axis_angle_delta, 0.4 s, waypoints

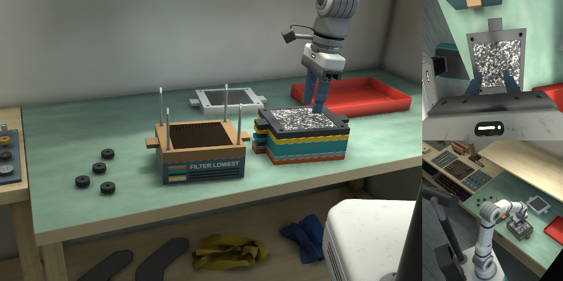R 429 201 922, -2 10 -99, 98 22 0, 48. Camera -539 426 1302, 90 0 -45, 1 -100 3

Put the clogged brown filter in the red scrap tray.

position: -6.2 15.1 -1.5; rotation: -0.22 0.68 0.70 0.7
